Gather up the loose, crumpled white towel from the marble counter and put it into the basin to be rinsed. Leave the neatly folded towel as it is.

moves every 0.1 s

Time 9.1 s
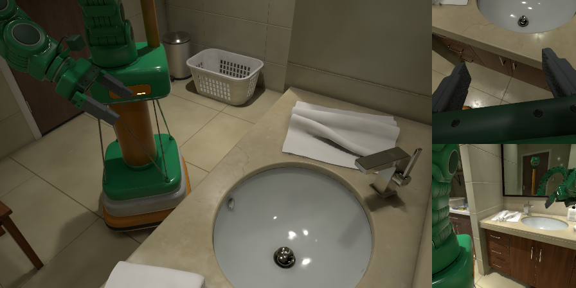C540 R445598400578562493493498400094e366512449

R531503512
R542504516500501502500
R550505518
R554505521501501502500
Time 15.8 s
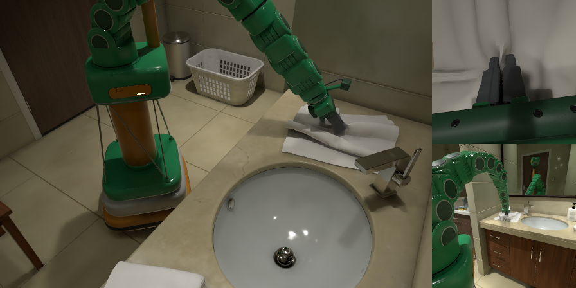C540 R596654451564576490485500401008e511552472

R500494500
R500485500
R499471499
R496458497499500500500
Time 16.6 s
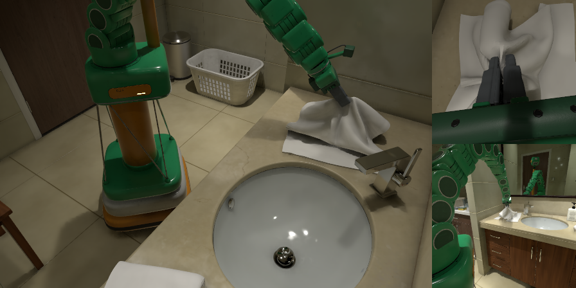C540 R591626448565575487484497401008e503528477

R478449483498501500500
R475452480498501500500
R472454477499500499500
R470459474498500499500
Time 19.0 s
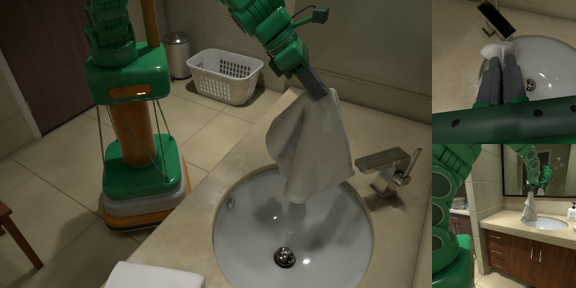C540 R551590391564574479478491403007e470508451

R482518450499504501500
R484531457500503501500
R487541465500503500500
R491547474499504500500
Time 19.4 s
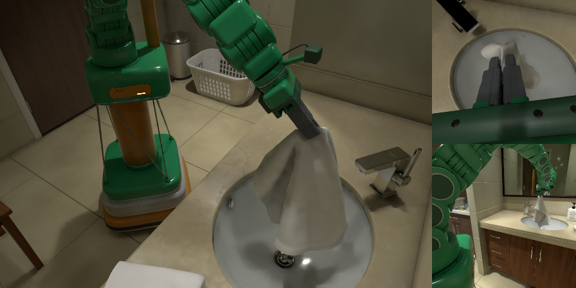C540 R545601372562575476474491404007e468519436

R493554483499504501500
R495555488499504501500
R497557494499504502500
R498558496500504502500
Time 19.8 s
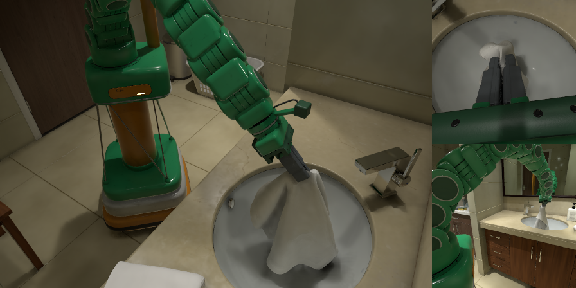C540 R542625366559576473470490405007e470534428

R499556497499503501500
R499557499499503501500
R500557501500504502500
R500554500499504502500
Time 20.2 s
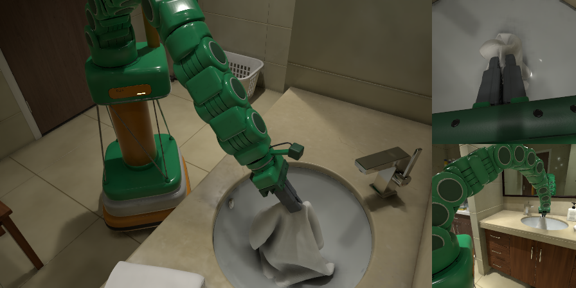C540 R542649365557577471466490406007e474551424

R500550501499503501500
R499543501499503501500
R500534501499503501500
R500527501
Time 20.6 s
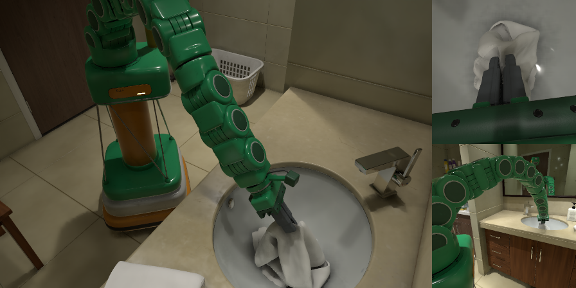C540 R542666365555578469464489407007e477566422

R500519501
R500511501
R501505502
hold
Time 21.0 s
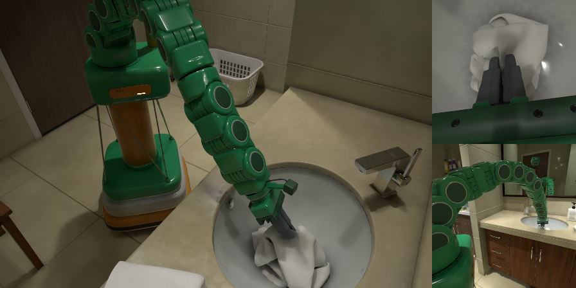C540 R542673365555578468463488408007e478571422

R499500500501501500500
hold
hold
R501499501500500500540
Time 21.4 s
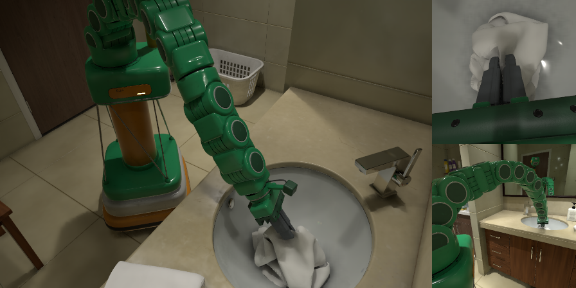C540 R542673365554578469463489408007e478570422

R500498501500500500540
R499497501500500500540
R499496501500500500540
R498492502500500500540
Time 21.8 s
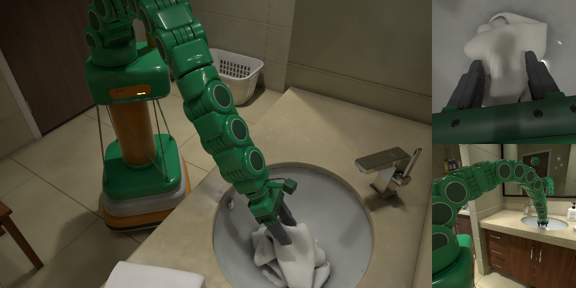C540 R541672366554578469463489408061e477569422

R495486503500500500533
R492475505
R488465507
R485459508500500499500
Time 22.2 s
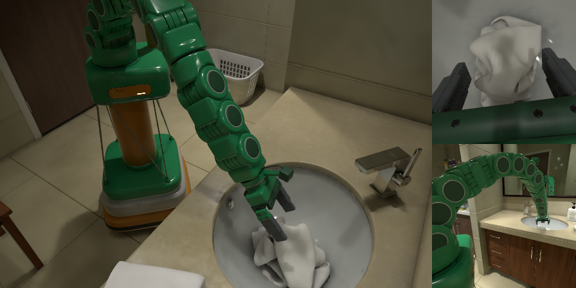C540 R538662368555578468463489408094e473560424

R483454509
R483454509500499500500
R483453508500499500500
R485461508
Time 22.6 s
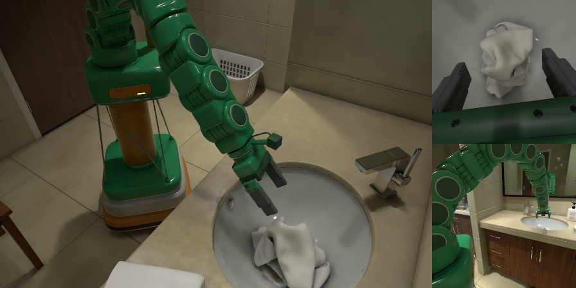C540 R532645372556577468463489408094e464541428

R488466505
R491479504
R494487503
R497493501
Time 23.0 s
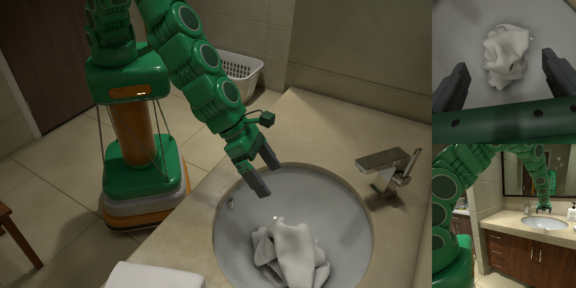C540 R527632374556577468463489408094e460532431

hold
R500500500500500499500
hold
hold
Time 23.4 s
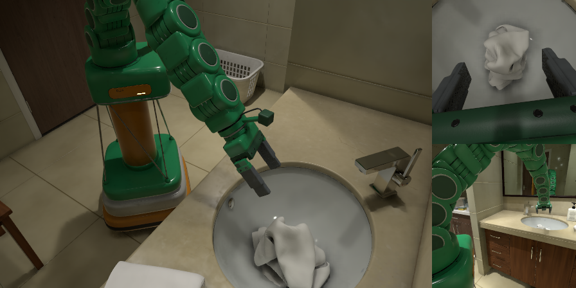C540 R527632374556576468463489408094e459532431

hold
hold
hold
hold
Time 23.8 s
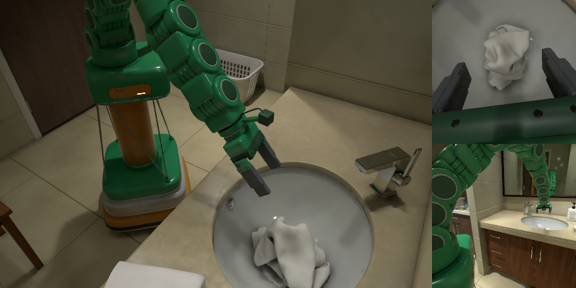C540 R527632374556576468463489408094e459532431

hold
hold
hold
hold
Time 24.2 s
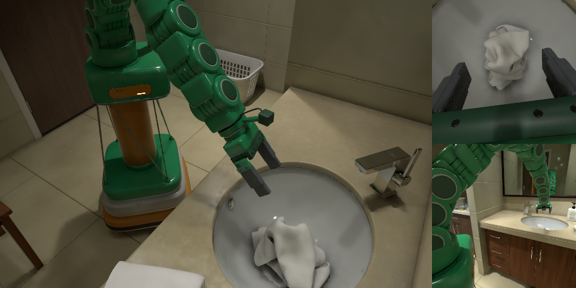C540 R527632374556576468463489408094e459532431

done
